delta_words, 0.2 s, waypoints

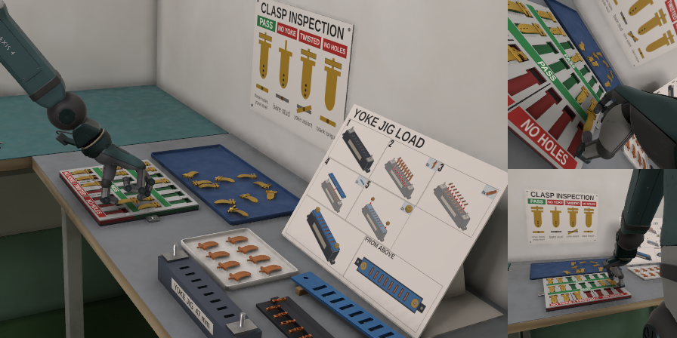R -226 645 1461, 11 97 -19, 87 0 49, 25, tips 16 19 107, 17 74 108, 6 44 65. Base. Camera 672, 2 35 94, 100 -6 0

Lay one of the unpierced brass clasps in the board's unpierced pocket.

R left 21 down 7 near 17 cw 2 tipleft 1 close 15t500503499i501496499m500500500 B500500500
